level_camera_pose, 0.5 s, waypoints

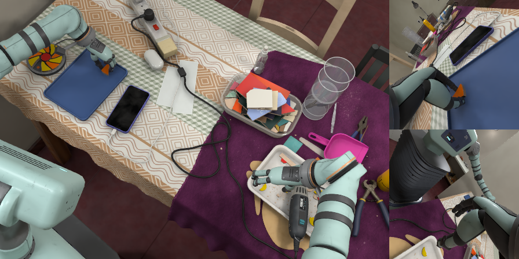R 250 983 333, -9 99 9, -97 -11 21, 61, tips 12 3 105, 18 76 105, 3 76 105. L -204 1140 760, 0 100 0, -96 0 29, 8, tips 12 -25 105, 12 -55 106, 5 -37 62. Base. Camera 1155, 6 90 44, 100 -7 0
R562746333491599509403489521061t500500500i500500500m500500500 L449785440500600500404500529008t500500500i500500500m500500500 B500500500

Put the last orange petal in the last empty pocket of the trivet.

R562746333491599509403490521061i499501500 L449785440500600500404500529000t501493498i501509498m500500497
